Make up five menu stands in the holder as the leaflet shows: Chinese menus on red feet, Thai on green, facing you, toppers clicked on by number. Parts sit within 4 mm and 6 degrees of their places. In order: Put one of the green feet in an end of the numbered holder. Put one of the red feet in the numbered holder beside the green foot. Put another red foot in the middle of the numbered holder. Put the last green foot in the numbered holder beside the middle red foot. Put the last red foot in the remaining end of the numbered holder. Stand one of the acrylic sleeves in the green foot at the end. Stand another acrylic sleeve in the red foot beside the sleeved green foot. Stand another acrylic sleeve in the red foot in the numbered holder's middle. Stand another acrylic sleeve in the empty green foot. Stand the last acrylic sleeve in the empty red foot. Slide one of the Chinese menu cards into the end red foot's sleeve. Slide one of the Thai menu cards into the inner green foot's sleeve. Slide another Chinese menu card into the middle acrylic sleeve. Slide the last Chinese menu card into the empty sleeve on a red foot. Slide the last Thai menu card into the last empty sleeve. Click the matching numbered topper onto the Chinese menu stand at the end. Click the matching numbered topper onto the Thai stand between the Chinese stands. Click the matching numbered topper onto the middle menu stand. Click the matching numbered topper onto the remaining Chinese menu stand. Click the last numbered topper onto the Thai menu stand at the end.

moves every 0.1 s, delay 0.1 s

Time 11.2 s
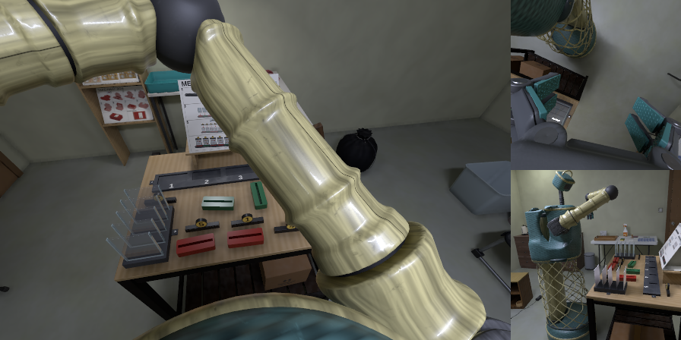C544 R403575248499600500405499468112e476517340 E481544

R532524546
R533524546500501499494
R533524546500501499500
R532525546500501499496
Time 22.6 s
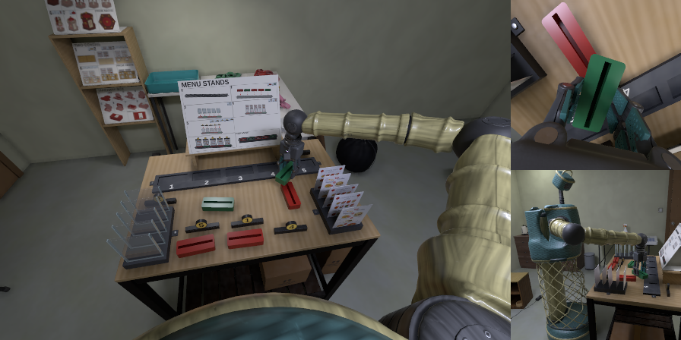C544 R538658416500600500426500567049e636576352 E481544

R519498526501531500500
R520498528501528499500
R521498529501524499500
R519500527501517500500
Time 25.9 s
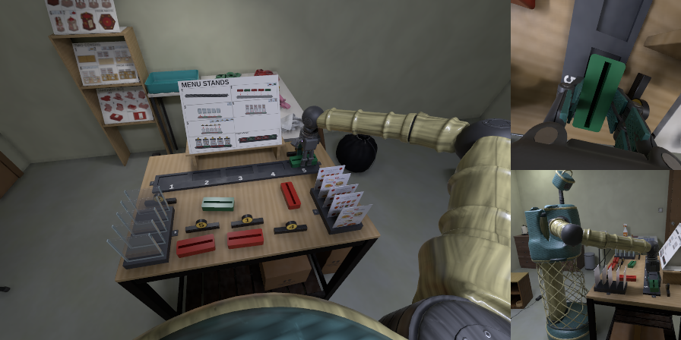C544 R559665442502599511483490598049e637577351 E481544

R498502496498500500500
R499502499496500501500
R500504502494500501500
R501505503493500502500
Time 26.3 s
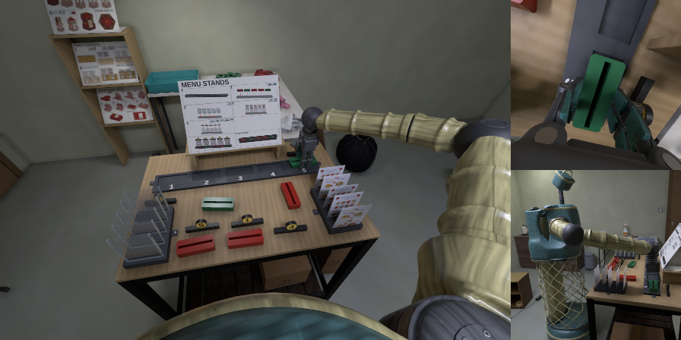C544 R558666441501600508483492598049e636577351 E481544

R500505502495500502500
hold
hold
R501503500
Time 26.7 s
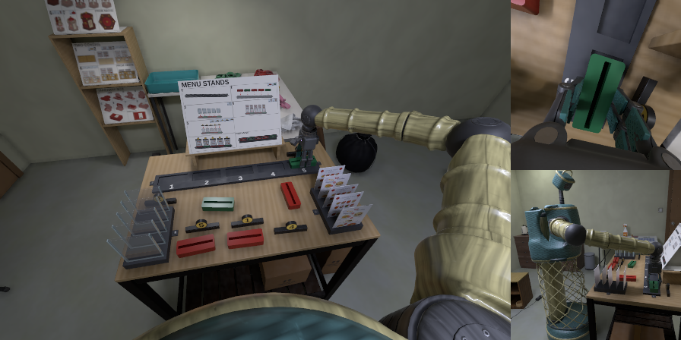C544 R558667441500600501484499599049e634578354 E481544

R501502500
R501497500
R501492500
R502490500
R503491501499500499500
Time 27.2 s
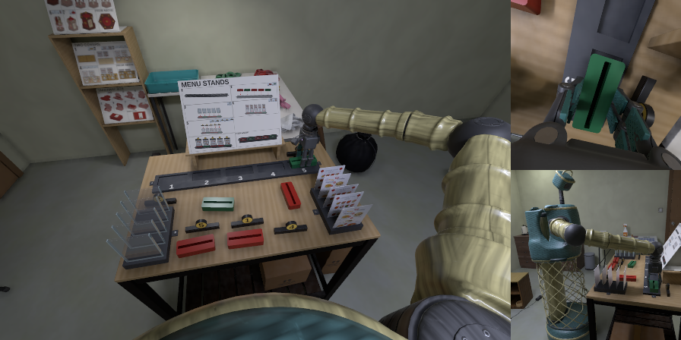C544 R559666441499600501483499599049e634577353 E481544

R502494501
Re504515497
hold
Re504516496
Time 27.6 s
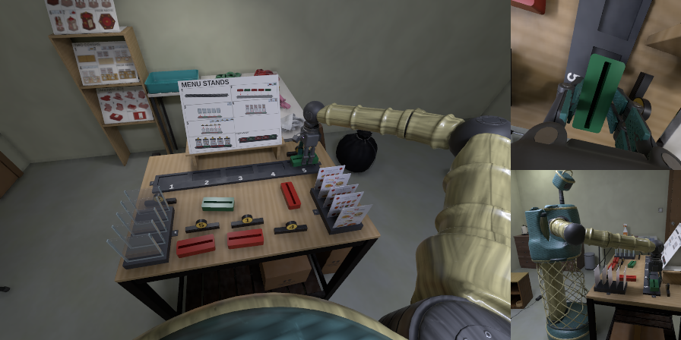C544 R560664442500600500483500599049e634576353 E481544

hold
hold
hold
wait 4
R498499499506500501500
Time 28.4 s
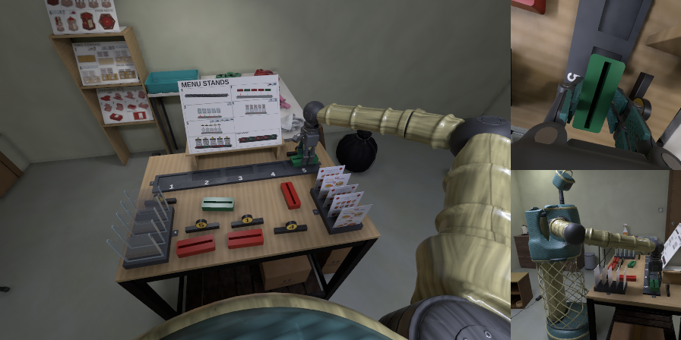C544 R560664442500600500483500599049e634576353 E481544

R497500499510500502500
R498502498508500502500
R498504498504500501500
R497505497
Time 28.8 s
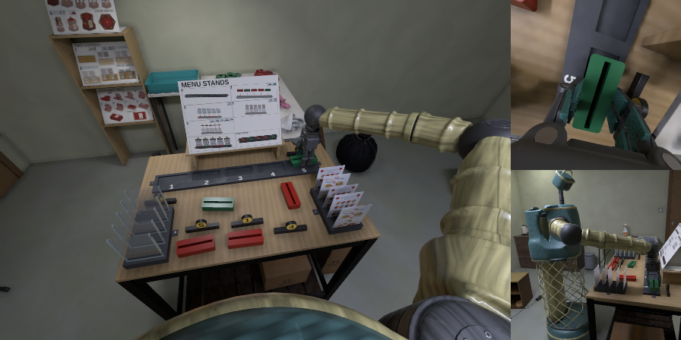C544 R559665442498599510483490598049e638577350 E481544

R497503496
R498502497498500500500
R498503499496500501500
R500504501494500501500
